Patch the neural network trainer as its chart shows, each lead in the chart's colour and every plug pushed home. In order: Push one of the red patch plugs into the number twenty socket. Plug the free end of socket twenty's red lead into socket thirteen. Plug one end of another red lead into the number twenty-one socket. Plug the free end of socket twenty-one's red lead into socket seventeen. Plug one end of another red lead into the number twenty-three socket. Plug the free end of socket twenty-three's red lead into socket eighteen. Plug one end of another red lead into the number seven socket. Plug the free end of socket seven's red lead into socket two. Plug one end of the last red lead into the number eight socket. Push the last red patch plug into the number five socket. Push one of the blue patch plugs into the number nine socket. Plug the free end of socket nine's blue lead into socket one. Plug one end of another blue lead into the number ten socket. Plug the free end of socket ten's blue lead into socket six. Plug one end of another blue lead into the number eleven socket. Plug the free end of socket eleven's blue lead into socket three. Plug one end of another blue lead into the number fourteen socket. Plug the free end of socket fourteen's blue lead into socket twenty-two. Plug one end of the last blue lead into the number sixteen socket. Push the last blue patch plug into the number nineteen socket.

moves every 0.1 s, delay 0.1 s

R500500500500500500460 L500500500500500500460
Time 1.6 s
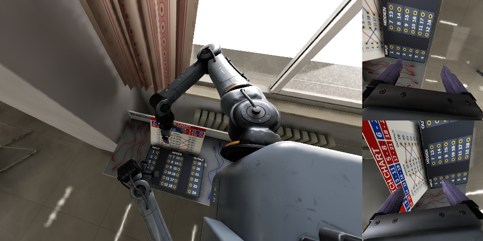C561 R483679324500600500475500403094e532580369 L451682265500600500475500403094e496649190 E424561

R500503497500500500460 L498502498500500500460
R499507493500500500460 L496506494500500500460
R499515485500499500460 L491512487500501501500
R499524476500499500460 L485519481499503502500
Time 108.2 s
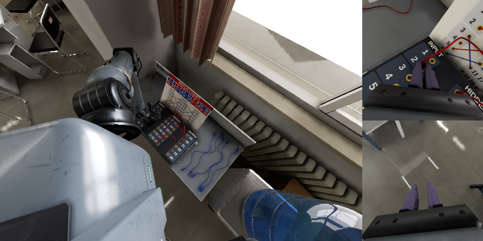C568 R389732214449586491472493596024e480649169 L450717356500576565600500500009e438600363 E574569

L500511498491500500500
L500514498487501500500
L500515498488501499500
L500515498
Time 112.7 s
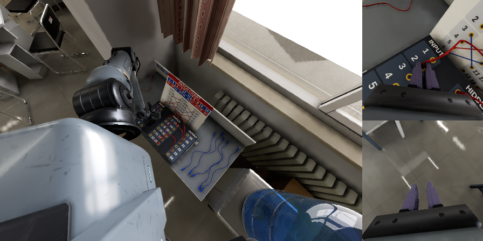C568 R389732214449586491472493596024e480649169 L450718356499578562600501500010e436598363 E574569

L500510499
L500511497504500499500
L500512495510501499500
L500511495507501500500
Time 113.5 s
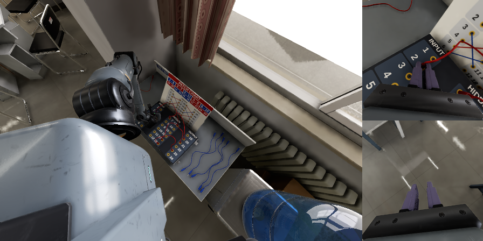C568 R389732215449586491472493596024e480649169 L450720355500576566600500500010e437603361 E574569

L500511497496501500500
hold
hold
L500506498498501500500
L500501499500501500514
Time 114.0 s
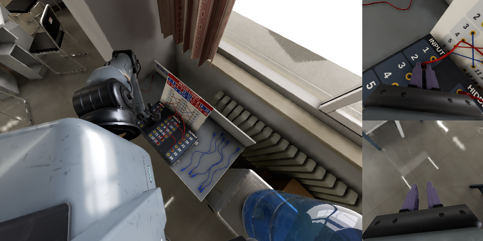C568 R389732214449586491472493596024e480649169 L450720355500576564600500500010e436602362 E574569

L500500500
hold
hold
hold
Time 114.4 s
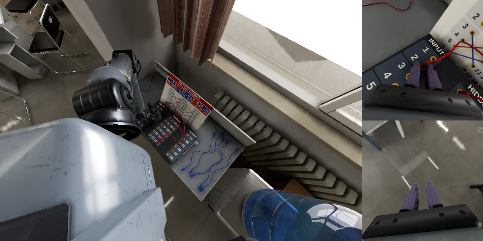C569 R389736212449586491471493595024e480654167 L449724354500576565600500500019e436606360 E574569

hold
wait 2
L500495496
L500489491498500500500
L500480484495500500500
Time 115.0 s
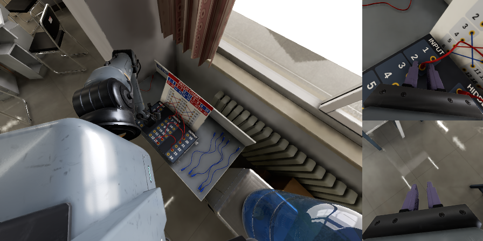C568 R389732214449586491472493596024e480649169 L450719355500577564600500499024e437602362 E574569

L500470481492500500500
L499461484488500500500
L498457493487499499500
L494467521492494494500
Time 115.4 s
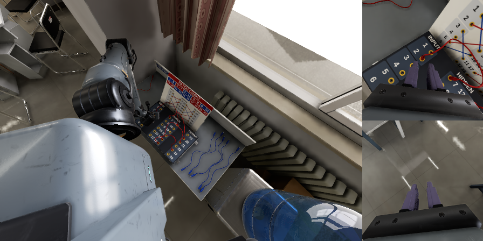C568 R389732214449586491472493596024e480649169 L450706347500584554600500499024e433588366 E574569

L491482547497488488500
L489492556499480481500
L490496554499474475500
L491498549498470473500
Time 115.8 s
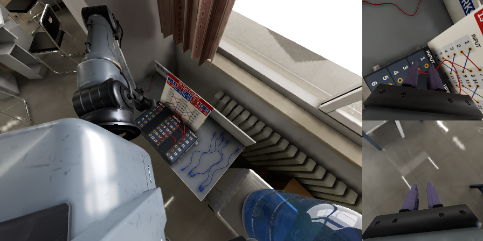C568 R389732214449586491472493596024e480649169 L446696363507587549597483518024e429566369 E574569

L492497546496468474500
L492494544494466476500
L493492543493465478500
L494490542493465479500
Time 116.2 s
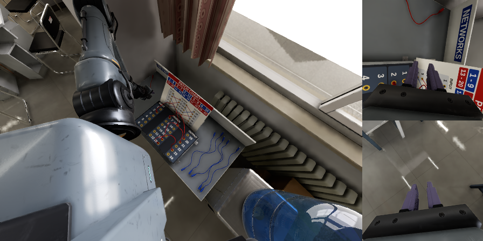C568 R389732214449586491472493596024e480649169 L443694384517585549564452560024e428560368 E574569

L493489541493464480500
L493486541492463481500
L493484541492463482500e492485495
L493482540493462482500e490486494
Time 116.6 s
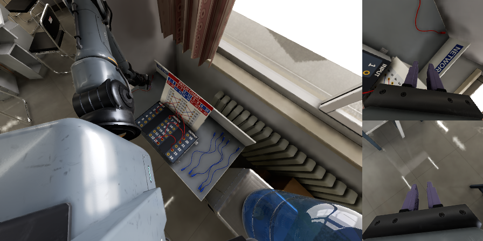C568 R389732214449586491472493596024e480649169 L440689403516586549507450586024e426553367 E574569

L493481539493461483500
L494479540493461483500
L494478540494460482500
L493478541495460482500
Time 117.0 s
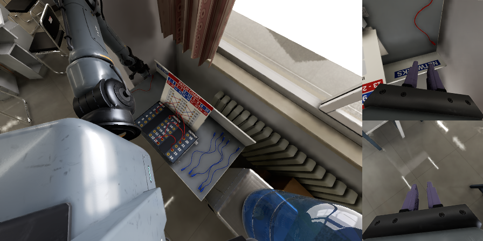C568 R389732214449586491472493596024e480649169 L437681421511587547445466576024e422548365 E574569

L493480543495461483500
L492482548495464484500
L491485550496469486500
L492492546498480491500
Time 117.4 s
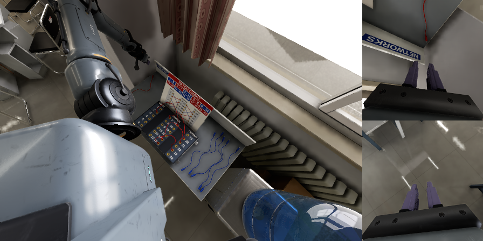C568 R389732214449586491472493596024e480649169 L434672440507589545406491533024e420549364 E574569

L494499538500490496500
L496503525500496498500
L497503513
L498502506
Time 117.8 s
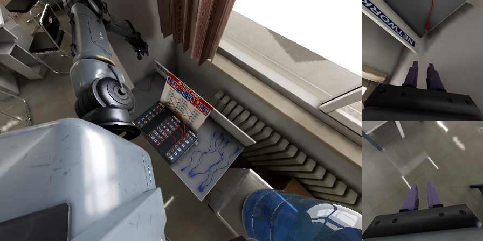C568 R389732214449586491472493596024e480649169 L431670457506589544401501512024e425559367 E574569

hold
hold
hold
R500501500 L500501500
R500505500e500505500 L500505500e500505500
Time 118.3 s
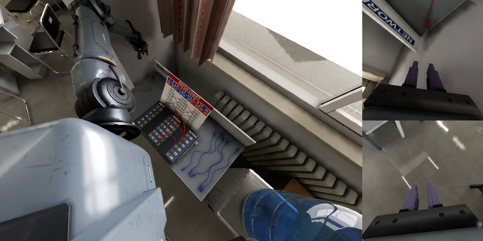C568 R389732214449586491472493596024e480649169 L430670459506589545401501513024e426560368 E574569

R500510500e500511500 L500511500e499511500
R500515500e500517500 L501516499e499516500
R500520500e500520500 L501519500e500519500
R500525500e499521501 L500524500e501523501
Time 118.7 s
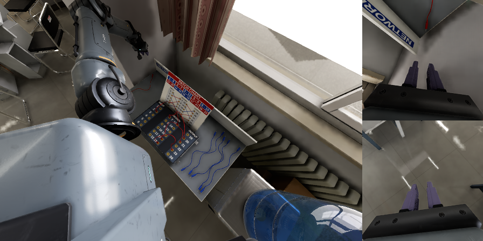C568 R394736211449586490470493595024e485653167 L432674456506589545401500511024e428564365 E574569

R500526500e498520502 L500526500e502525501
R500523500e499520501 L500523500e501523501
R500520500e500520500 L500520500e500520500
R500518500e501520499 L500518500e500518500
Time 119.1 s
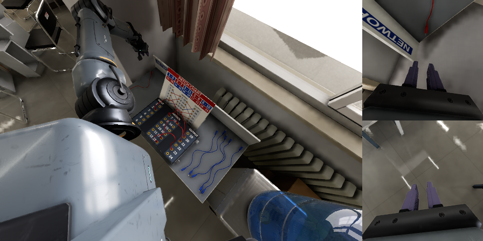C569 R389736213449586491471493595024e480652169 L429675458506589545401500512024e425564367 E574569

R500519499e500520499 L500519500e500519500
R501521499e500520500 L499520500e500521500
R500520500e500520500 L500520500e500520500
R500519501e500520500 L500519500e500520500
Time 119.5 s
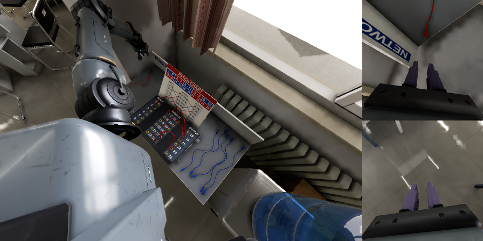C568 R391737213449586491471493595024e481652168 L431675457506589545401500512024e427564367 E574569

R500520501e500520500 L500520500e500520500
R500521500e500520500 L500520500e500521500
R500520500e500520500 L500520500e500520500
R500518500e500520500 L500519500e500519500
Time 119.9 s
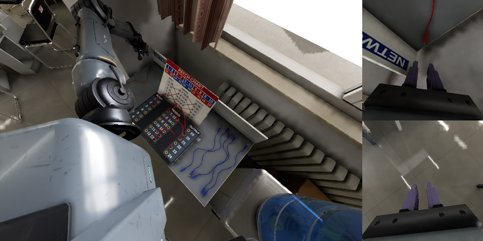C569 R393735214449586491472493596024e483651169 L436674458506589545401500513024e431563367 E574569

R500519500e500520500 L500519500e500520500
R500520500e500520500 L500519500e500520500
R500520499e500520500 L500520500e500520500
R500519500e500520499 L500519500e500520500
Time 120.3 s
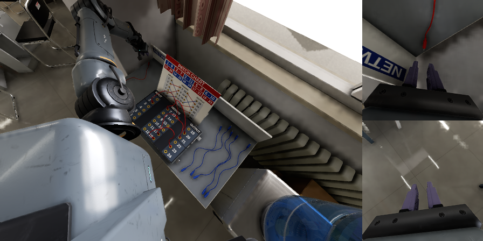C568 R390740213449586491472493596024e480655168 L432678457506589545401500513024e427567367 E574569

R500517500e501520499 L500517500e499518499
R500512500e502519498 L500513500e497514499
R500507500e501512498 L500507500e498508499
hold
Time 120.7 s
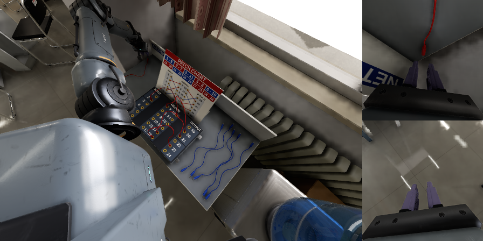C569 R389732210449586491472493596024e480649165 L430671455506589545401500513024e425560364 E574569

hold
hold
hold
L500501500
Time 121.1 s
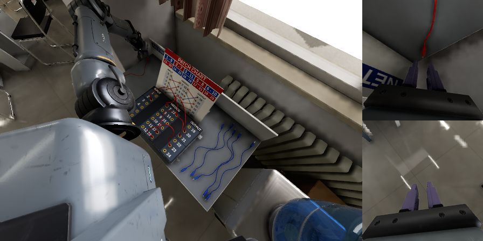C569 R389731211449586491472493596024e480649165 L430669455506589545401500513024e425559364 E574569

L500502500502499500500
L500505500506499500500
L501510499511499499500
L501515499516498499500
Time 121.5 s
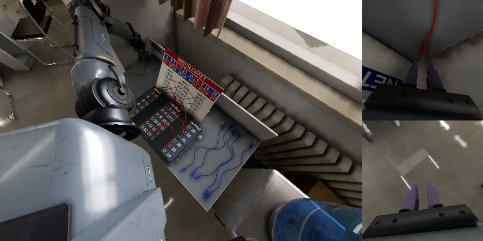C569 R389731211449586491472493596024e480649165 L430671455506586551401500512024e425559364 E574569

L501517498519497498500
L501516498519497498500
L500513498516498498500
L501510499510499499500
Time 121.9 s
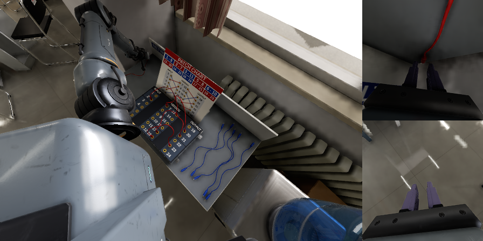C569 R389731210449586491472493596024e480649165 L431678454505569572400500508024e427564365 E574569

L500508500504499500500
L499506500
L500503500501500500476
L500502500
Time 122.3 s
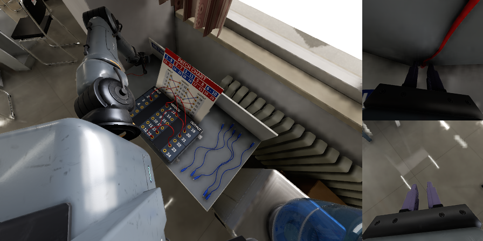C569 R389731211449586491472493596024e480649165 L431681454505564576400500506024e429568365 E574569

hold
hold
hold
hold
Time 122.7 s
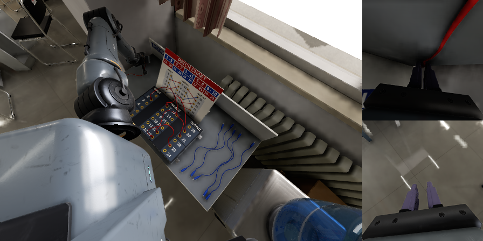C569 R389731211449586491472493596024e480649165 L430681454505564577400500506011e429569365 E574569

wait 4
L502501500
R500496500e500496500 L502498500e501497500
R500490500e500490500 L501492500e501491500
R500485500e500484501 L500485501e500485500
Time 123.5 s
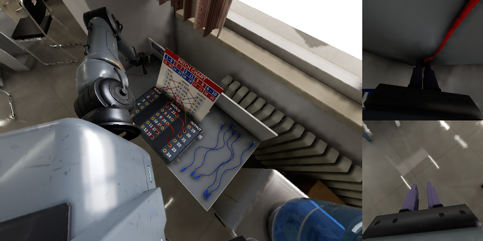C569 R389730211449586491472493596024e480649165 L431681454505564577400500507010e429569365 E574569

R500482500e500481500 L500480501e500481500
R500477500e500480499 L500476500e498476500
R500474500e501480498 L499475499e497474499
R500477500e500480499 L500477500e498477500
